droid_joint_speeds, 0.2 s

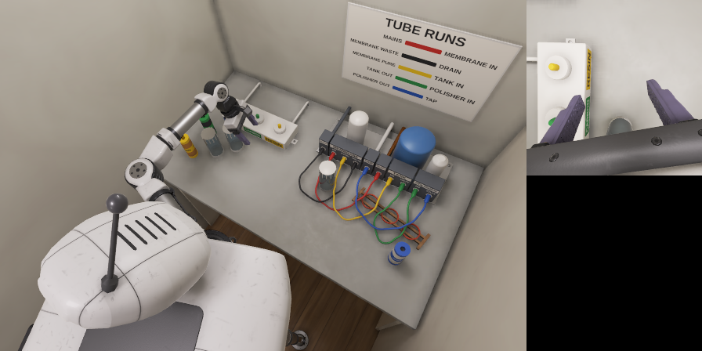R joints -59 94 90 87 66 83 70, 780 68 984, -5 -37 -93, -99 12 1, 81. Torso joints 680. Base. Camera 105 -271 1993, 43 22 -87, 20 -97 -15

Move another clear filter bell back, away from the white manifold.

[0.02, -0.04, 0.00, -0.69, -0.01, 0.27, 0.61, 0.26, 0.000, 0.000, 0.000, 0.00]
